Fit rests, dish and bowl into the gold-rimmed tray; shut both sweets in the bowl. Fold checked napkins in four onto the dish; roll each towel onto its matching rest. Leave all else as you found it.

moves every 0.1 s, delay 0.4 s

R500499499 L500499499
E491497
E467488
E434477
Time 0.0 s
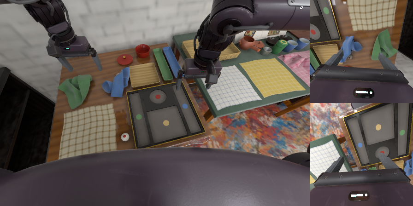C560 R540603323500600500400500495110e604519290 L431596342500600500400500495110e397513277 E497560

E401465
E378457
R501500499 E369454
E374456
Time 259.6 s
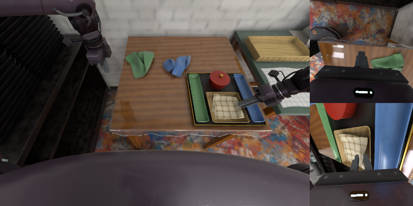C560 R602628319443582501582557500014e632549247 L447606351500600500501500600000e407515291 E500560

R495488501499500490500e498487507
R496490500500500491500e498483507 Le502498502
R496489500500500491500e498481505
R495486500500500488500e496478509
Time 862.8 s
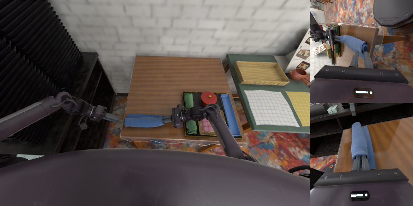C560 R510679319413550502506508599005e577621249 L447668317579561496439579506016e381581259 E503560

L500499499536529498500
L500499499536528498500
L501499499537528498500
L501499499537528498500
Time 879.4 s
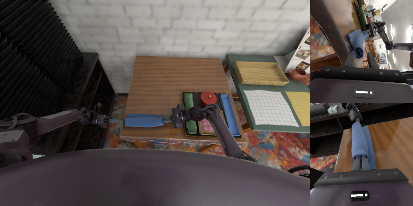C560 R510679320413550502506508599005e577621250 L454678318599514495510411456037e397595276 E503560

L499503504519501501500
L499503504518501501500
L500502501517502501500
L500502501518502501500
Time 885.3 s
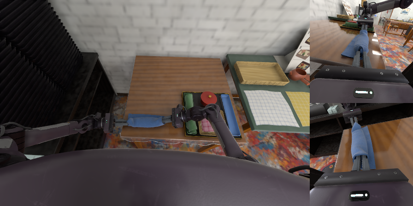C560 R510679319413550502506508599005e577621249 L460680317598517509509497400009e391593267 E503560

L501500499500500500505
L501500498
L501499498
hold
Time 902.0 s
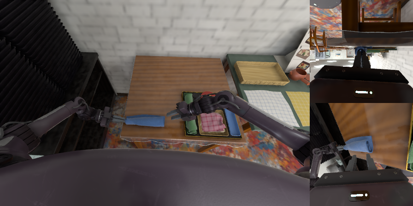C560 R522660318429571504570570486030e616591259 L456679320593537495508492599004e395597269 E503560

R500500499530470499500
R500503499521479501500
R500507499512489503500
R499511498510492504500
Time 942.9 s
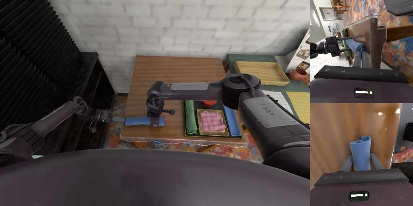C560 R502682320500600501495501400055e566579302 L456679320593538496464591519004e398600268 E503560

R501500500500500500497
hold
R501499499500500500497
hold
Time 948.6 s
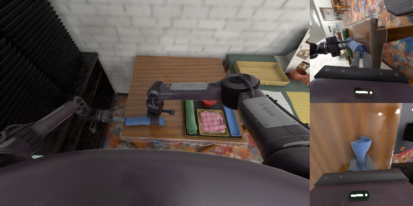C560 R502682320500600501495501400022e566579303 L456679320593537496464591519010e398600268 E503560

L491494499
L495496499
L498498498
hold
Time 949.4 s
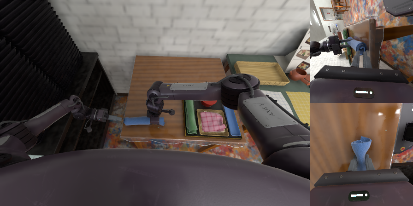C560 R502682320500600501495501400022e566579302 L451676320593537496464591519010e395596269 E503560

L502492499509504508540
L502491499511505510540
L503490499512506510540
L503490499512507510531
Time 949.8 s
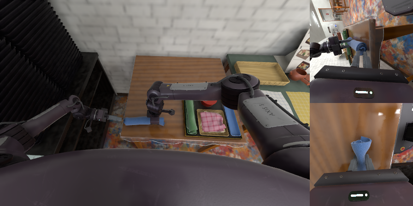C560 R502682320500600501495501400022e566579302 L451676320592540496462590522010e394596267 E503560

L503490499512508510500
L503491499512508510500
L502491499511508510500
L502490499510508510500
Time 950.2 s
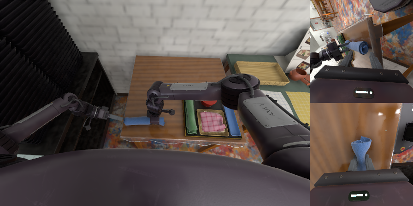C560 R502682320500600501495501400022e566579303 L452672320585553496453578540059e388591261 E503560

L503491499510509510500
L505493499510510511500
L506496499509510511500
L507497499509510510500
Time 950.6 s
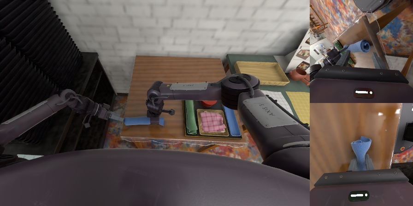C560 R502682320500600501495501400022e566579303 L453669320575566496448562559068e383586259 E503560

L508499498509510510500
L509500499508510511500
L509501499507511511500
L509500500507511511500
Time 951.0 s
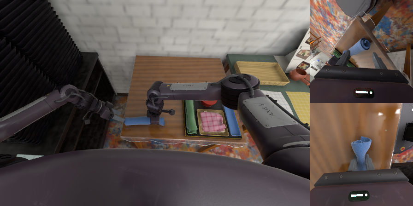C560 R502682320500600501495501400022e566579303 L454666320563578497449544574068e382583260 E503560

L509500499507511511500
L509500499506512511500
L509501498505512511500
L509501499505512512500
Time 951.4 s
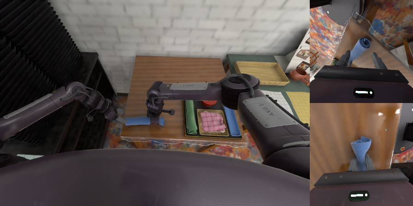C560 R502682320500600501495501400022e566579303 L458667320549587498457527586068e383584263 E503560

L509501499504512512500
L509500499504512511500e515502522
L508500499504512511500e515497525
L508500499503513511500e518497527
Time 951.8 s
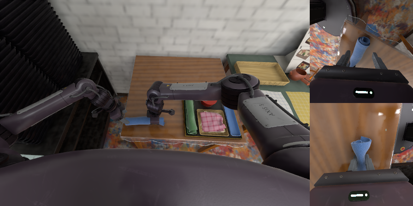C560 R502682320500600501495501400022e566579303 L461667320533594498470512595068e387587268 E503560

L509501499502513511500e521497528
L509501499502512511500e522495527
L507500499501509509500e519495522
L505499499501506506500e514496516
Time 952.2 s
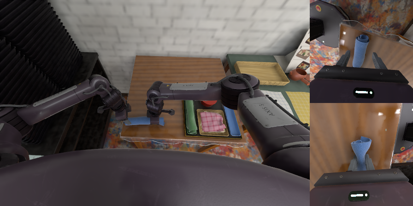C560 R502682320500600501495501400022e566579302 L465668320516599499487503599068e394587277 E503560

L502499499500504503500
hold
hold
hold
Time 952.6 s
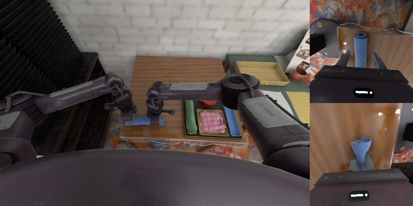C560 R502682319500600501495501400022e566579302 L468668320502600500503500600068e401586288 E503560

L501505498
L501510498e503499502
L501515498e503496505
L501518499e504496506
L501519498e505498505
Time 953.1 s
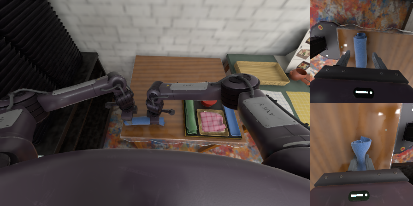C560 R502682320500600501495501400022e566579302 L468668320500600500505500600068e403585290 E503560

L501518499e505501503
L501515498
L500510498
L500504499
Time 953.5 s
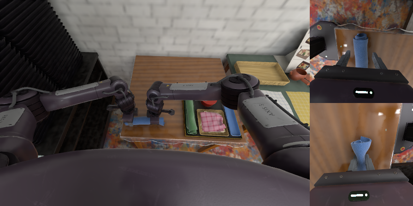C560 R502682320500600501495501400022e566579302 L468675319500600500505500600068e404584291 E503560

hold
hold
L501499499501500501497
hold
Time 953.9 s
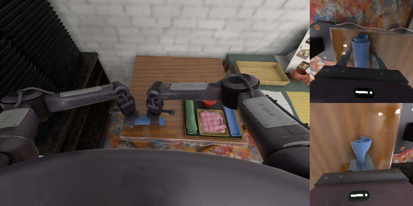C560 R502682319500600501495501400022e566579302 L469682319500600500505500600068e405585292 E503560

L501499499500500500500
hold
L500499499500500500497
hold
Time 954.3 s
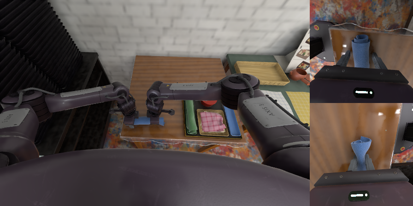C560 R502682320500600501495501400022e566579302 L469682319500600501505499600068e405585291 E503560

L500499499500500500497
hold
L501499499500500500497
hold
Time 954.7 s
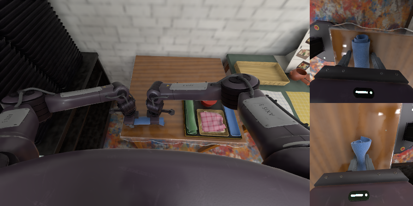C560 R502682320500600501495501400022e566579302 L468682319500600500505500600062e405585291 E503560

L501500499500500500497
hold
L501499499500500500497
hold
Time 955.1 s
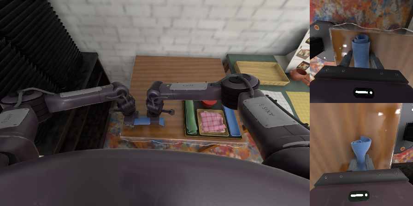C560 R502682320500600501495501400022e566579302 L468682319500600500505500600056e405585291 E503560

L501499500500500500497
hold
L500499499500500500497
L500499499
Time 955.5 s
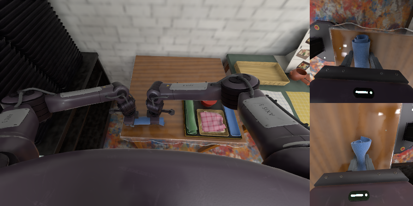C560 R502682320500600501495501400022e566579302 L469682319500600500505500600050e405585291 E503560

L500499499501500501497
hold
L501500499500500500497
hold
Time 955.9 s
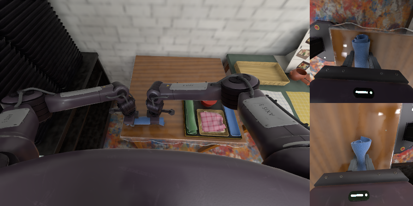C560 R502682320500600501495501400022e566579302 L468682319500600500505500600044e405585291 E503560

L501499499500500500497
hold
L500499499500500500497
hold
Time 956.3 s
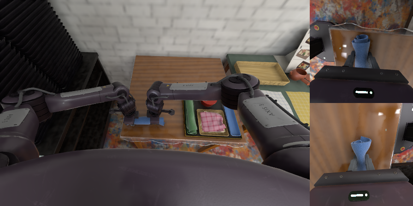C560 R502682320500600501495501400022e566579302 L468682319500600500505500600038e405585291 E503560

L501499499500500500497
hold
L501500500500500500497
hold
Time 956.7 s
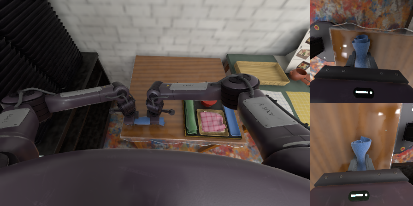C560 R502682320500600501495501400022e566579302 L468682319500600500505500600032e405585291 E503560

L500499499500500500497
hold
hold
hold
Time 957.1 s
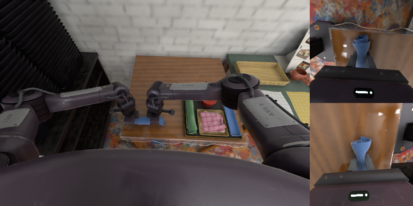C560 R502682320500600501495501400022e566579302 L469682319500600500505500600027e405585292 E503560

hold
hold
L501500499500500500503
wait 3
L500499499501500501497
hold
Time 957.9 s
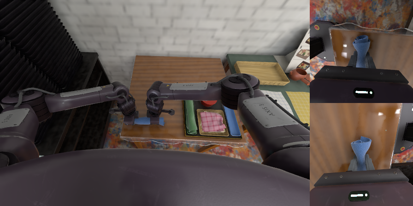C560 R502682320500600501495501400022e566579302 L468682319500600500505500600024e405585291 E503560

L501499499500500500496
hold
L501499499500500500503
L500499499500500500497
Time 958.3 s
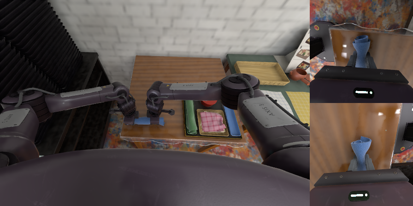C560 R502682320500600501495501400022e566579302 L468682319500600501505499600026e405585291 E503560

hold
hold
hold
L501500499500500500497
hold
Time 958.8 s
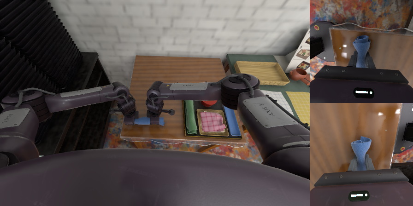C560 R502682320500600501495501400022e566579302 L468682319500600500505500600023e405585291 E503560

L501499499500500500497
hold
L500499500500500500497
hold
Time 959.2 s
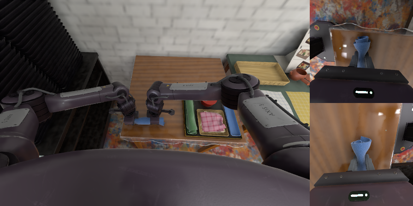C560 R502682320500600501495501400022e566579302 L468682319500600500505500600018e405585291 E503560

hold
L501500499
hold
hold
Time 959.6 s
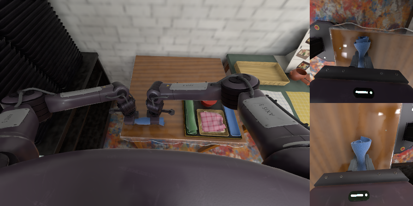C560 R502682320500600501495501400022e566579302 L468682319500600500505500600015e405585291 E503560

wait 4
R501491499500499500500 L500491500500499500500
R501482499 L501482500
R502473498500501500500e507485505 L503473503e499488506
R502469496500503501500 L504470505500503500497e502480513
R504472496500508501500 L507473508500508500500e505476516
R506479496500512500500 L509479510500511500500e509479516
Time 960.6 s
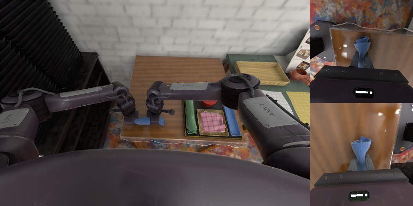C560 R502681319500600500496500400022e566578303 L468681319500600500505500600015e405585291 E503560

R507484496500513500500e508490501 L510483510500513500500e511481516
R506486496500513501500e507487502 L509485510499513500500e511481515
R506486496500513501500e508489501 L509486511499513499500e512481514
R506488496500513501500e506489501 L510487511500513499500e512482512
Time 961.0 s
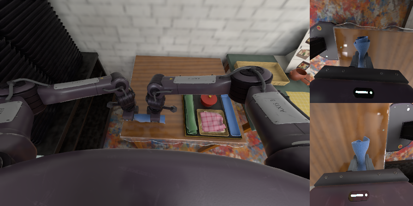C560 R503669318499600501490501400022e571573304 L470669322501600500510500600015e405577296 E503560

R505489497500513500500e505487502 L511489511500513500500e514486511
R506490497500513500500e505490501 L511490511500513500500
R505492497500513501500e506497499 L512491511500514499500
R505493499500512501500e505493500 L513492511500514499500
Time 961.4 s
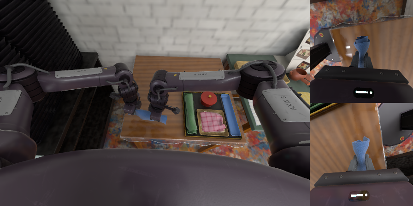C560 R505663317498600501470500404022e574568304 L474663327501600499529500596014e409568302 E503560

R505493499500513500500e503490501 L514493511500513500500
R505493499501513500500e504493500 L514493511500513500500
R505494498501513500500e505497499 L514493512500513500500
R505494499500513501500 L514494511500513499500
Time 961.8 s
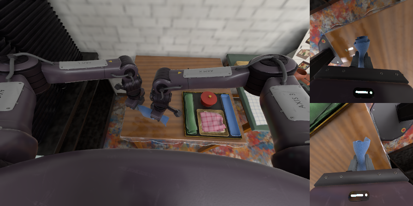C560 R508659316498600502452500412022e577564305 L479658332502600499548500588014e414564306 E503560

R504495500500513501500 L514495510500513499500
R504496500501513500497e503496500 L514495510500513500500
R503496499501513500500e499489502 L514496510500513500500
R503496499500512500500e500492501 L515496509500513500500e522492506
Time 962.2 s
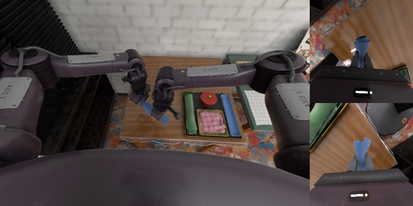C560 R510656316498600503435501424021e579561305 L485656337502600498564500577014e421562309 E503560

R503497500500512500500e502498499 L515497508500514500500e523487506
R502497500500513501497 L515497509500514499500e523490505
R502498500501513501500 L515498508500513499500
R502498501501513500497 L515497507500513500500
